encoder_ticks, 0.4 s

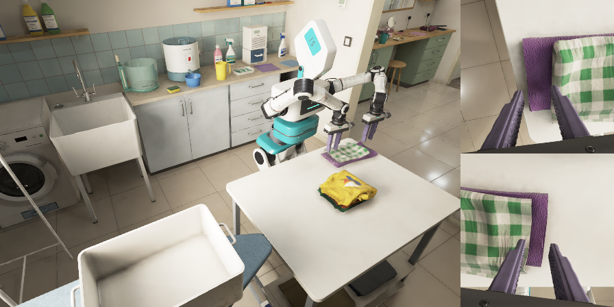R joints 132 9 -120 114 -55 58 99, 332 -12 82, 0 1 -100, -27 -96 -1, 37. L joints 120 57 -116 120 -76 82 -131, 388 245 82, 0 0 -100, -17 -99 0, 43. Torso joints 265. Base. Camera 1049 -1199 952, -68 46 -57, 57 82 -3
3551,2150,683,3346,1427,2704,3173,37,3414,2692,733,3409,1186,2982,556,43,265,0,0,2048

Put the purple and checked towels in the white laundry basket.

3545,2150,683,3344,1419,2708,3150,37,3415,2691,729,3407,1184,2978,517,43,264,0,0,2048
